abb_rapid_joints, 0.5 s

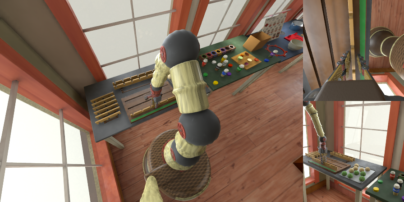R joints 7 11 38 110 0 20 81, 450 -50 858, -1 0 -100, -100 -4 1, 23. Torso joints 251. Base. Camera 40 164 1726, 46 -20 -87, -39 -92 0
MoveAbsJ [6.8,11.5,38.5,110.5,-0.4,19.7,81.1], vmax, fine, tool0;
g_MoveTo 22.8;
Set_torso [251.2];
Set_base [0.0,0.0,0.0];

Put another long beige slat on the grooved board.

MoveAbsJ [4.7,12.4,32.7,104.5,-0.3,30.5,83.2], vmax, fine, tool0;
